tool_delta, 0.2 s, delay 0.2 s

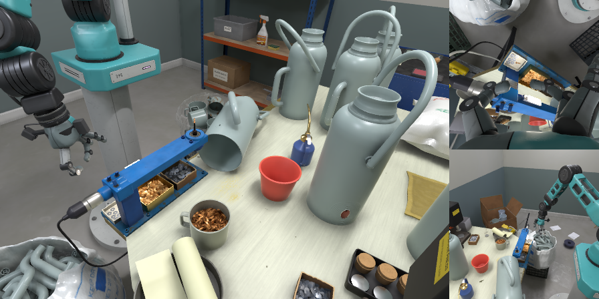R -317 418 476, 23 97 0, -3 1 100, 27, tips 0 -27 107, 19 86 108, 0 14 109, -19 86 108. Camera 565, 3 60 80, 100 -4 0

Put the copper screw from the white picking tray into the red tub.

R514504553500487504482t500515501i500500500m500496500r500500500
